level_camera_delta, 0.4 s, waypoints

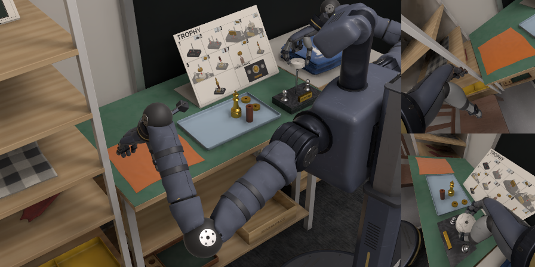R 305 964 1752, -8 94 -34, -97 0 23, 48, tips 15 14 125, 24 76 126, 7 77 125, -10 43 56, -22 42 51. L -213 909 1139, 0 100 0, 71 0 -70, 96, tips 15 12 123, 21 -106 124, 4 -106 125, -13 -107 122, -28 -104 102. Base. Camera 1918, -4 59 81, 100 6 0

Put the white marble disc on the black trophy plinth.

R500572499501500500485t501523496i499488498m500488497r500499500l500500500 L500500500 B500500500
